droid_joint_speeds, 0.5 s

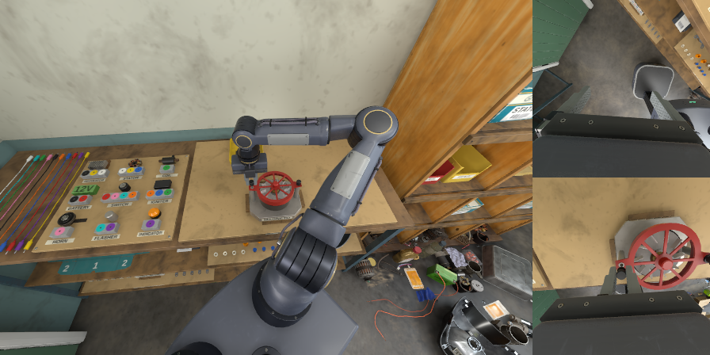R joints -108 -44 -92 116 -64 83 77, 374 -299 172, 0 0 -100, -61 -79 0, 16. L joints 21 -3 -6 94 -18 80 -25, 325 440 327, 0 0 -100, 0 -100 0, 110. Torso joints 582. Base. Head -43 52. Camera 26 -51 739, 45 -42 -79, -68 -73 0

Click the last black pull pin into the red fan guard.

[0.00, -0.02, -0.03, 0.01, -0.03, -0.02, 0.00, 1.00, 0.00, 0.00, 0.00, 0.00, 0.00, 0.00, 0.00, 0.00, 0.000, 0.000, 0.000, 0.000, 0.00, 0.00]
